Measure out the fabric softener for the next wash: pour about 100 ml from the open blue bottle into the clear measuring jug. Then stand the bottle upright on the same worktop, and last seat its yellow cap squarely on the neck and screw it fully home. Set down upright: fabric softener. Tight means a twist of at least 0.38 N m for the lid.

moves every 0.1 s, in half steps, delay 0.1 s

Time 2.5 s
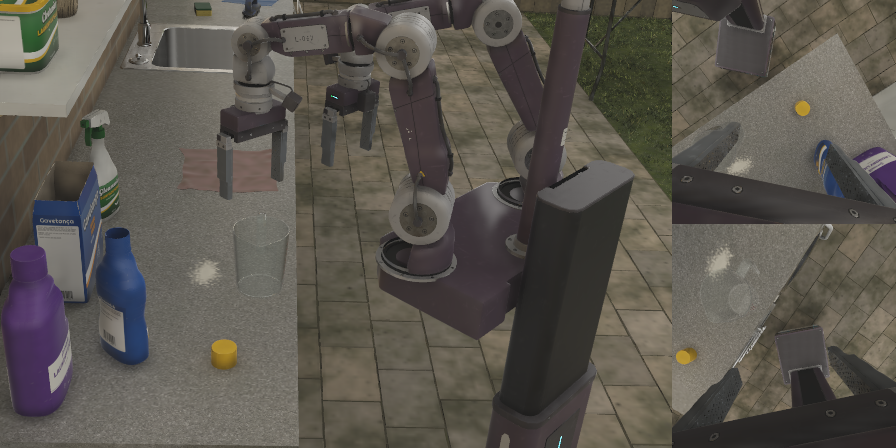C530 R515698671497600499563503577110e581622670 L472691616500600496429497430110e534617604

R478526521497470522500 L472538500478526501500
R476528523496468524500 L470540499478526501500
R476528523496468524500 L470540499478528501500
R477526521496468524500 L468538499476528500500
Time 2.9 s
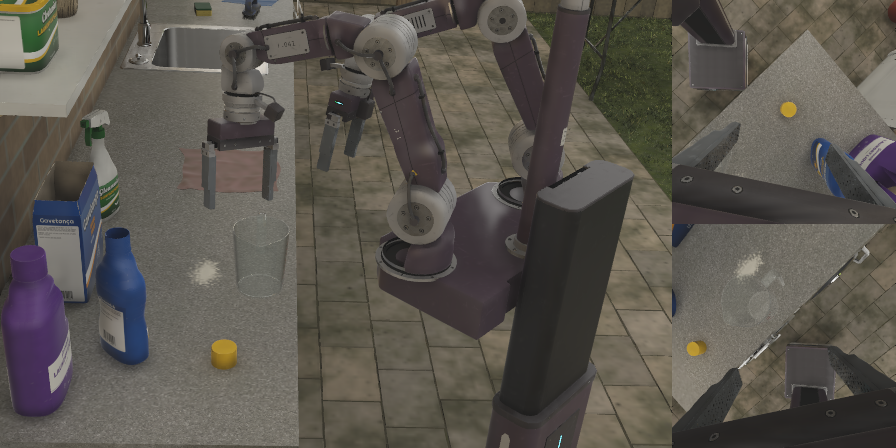C530 R510703675482598494544514589110e584621673 L465699616499598481418488445110e526619608

R477526521496468524500 L470538499476528500500
R478528521496468524500 L467538501476528500500
R478528521496468524500 L468538499476528500500
R478526521496466524500 L468538499478528501500
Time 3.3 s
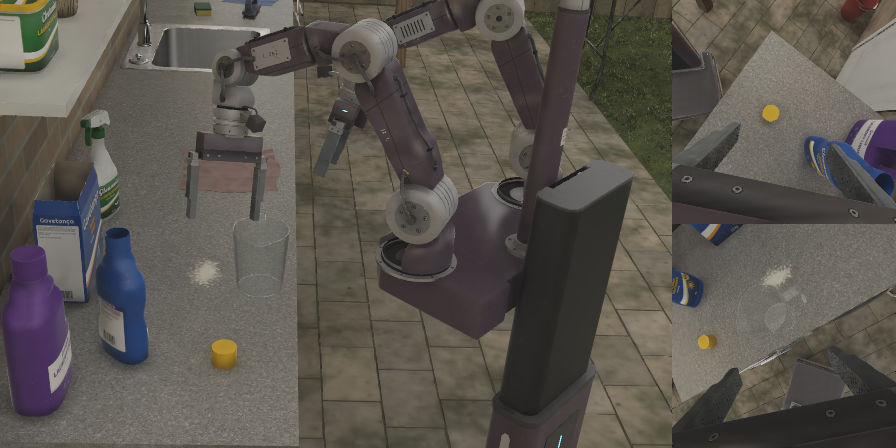C530 R505710679468594485519522596110e584621676 L458708616494593465408481465110e518623614

R479526519496466524500 L468538499478528501500
R479526519498468524500 L467536501478528501500
R479526519498468524500 L467536501476528500500
R479524517496466524500 L467538501476528500500
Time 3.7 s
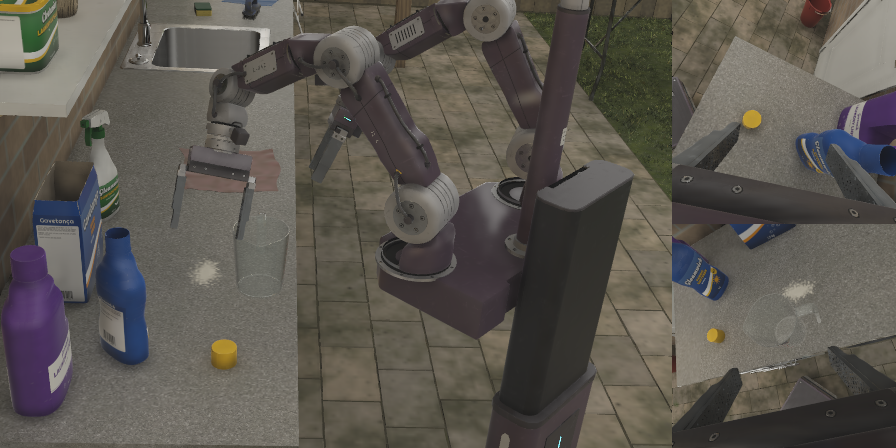C530 R500715683458587474493525596110e580623681 L451716616486586451403478488110e511628621

R479524517496466526500 L468538499476528500500
R479524517496468526500 L467536501478528501500
R481524517496468524500 L467534501478528501500
R483524518496466524500 L467536501478528501500
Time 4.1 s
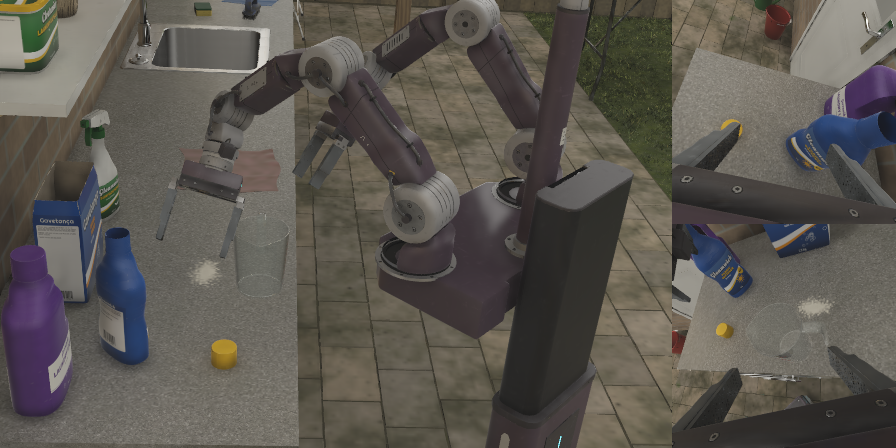C530 R495721687452578460466525591110e574629689 L443724616476577441403479511110e505635627

R483526518498466524500 L467536501478528501500
R481526517498468526500 L465536503476528500500
R481526517496468524500 L465536503476528500500
R483524518496468524500 L465536503476530500500
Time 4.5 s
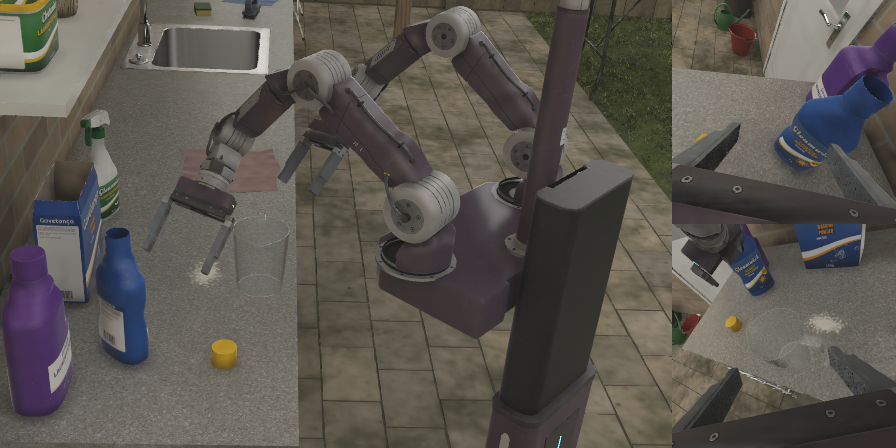C530 R490727690451569447441519579110e567638698 L436732616464566434407483534110e500643633

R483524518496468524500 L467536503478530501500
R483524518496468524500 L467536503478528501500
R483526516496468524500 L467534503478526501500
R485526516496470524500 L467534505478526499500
